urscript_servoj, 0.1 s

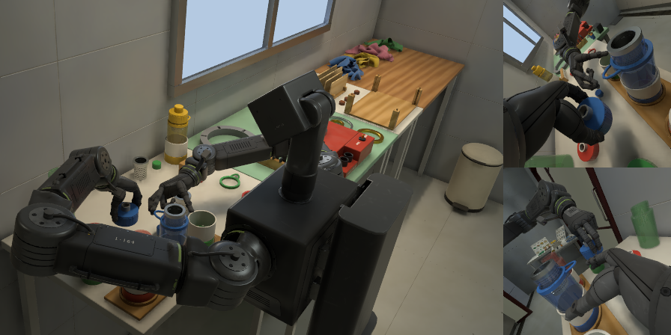R joints 68 60 -85 113 151 -40 -6, 393 -54 937, -64 70 -32, 74 67 0, 81, tips 13 -8 104, 20 86 105, 5 87 105, -9 34 56, -18 33 50. L joints 105 40 -104 106 120 -51 -34, 462 41 949, 1 0 -100, -1 100 0, 55, tips 13 -5 105, 20 -73 106, 5 -73 105, -8 -34 49, -18 -34 44. Torso joints 636. Base. Camera -254 817 1736, 39 -77 -51, -85 -52 13
servoj([1.1949, 1.0386, -1.4776, 1.9653, 2.6411, -0.6918, -0.1113]) # right
rq_move(0) # right
set_thumb([0.013, -0.008, 0.104]) # right
set_index([0.020, 0.086, 0.105]) # right
set_middle([0.005, 0.087, 0.105]) # right
set_ring([-0.009, 0.034, 0.056]) # right
set_little([-0.018, 0.033, 0.050]) # right
servoj([1.8394, 0.6963, -1.8098, 1.8453, 2.0865, -0.8857, -0.5892]) # left
rq_move(80) # left
set_thumb([0.013, -0.005, 0.105]) # left
set_index([0.020, -0.073, 0.106]) # left
set_middle([0.005, -0.073, 0.105]) # left
set_ring([-0.008, -0.034, 0.049]) # left
set_little([-0.018, -0.034, 0.044]) # left
set_torso([0.636])
set_base([0.000, 0.000, 0.0000])

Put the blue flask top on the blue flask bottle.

servoj([1.1236, 1.0278, -1.4357, 1.9485, 2.6152, -0.6956, -0.1239]) # right
set_index([0.020, 0.087, 0.105]) # right
set_ring([-0.009, 0.034, 0.055]) # right
servoj([1.9978, 0.7183, -1.8418, 1.9625, 2.0184, -0.8386, -0.2432]) # left
rq_move(126) # left
set_thumb([0.014, -0.024, 0.103]) # left
set_index([0.019, -0.063, 0.105]) # left
set_middle([0.005, -0.063, 0.104]) # left
set_ring([-0.008, -0.035, 0.048]) # left
set_little([-0.018, -0.034, 0.043]) # left
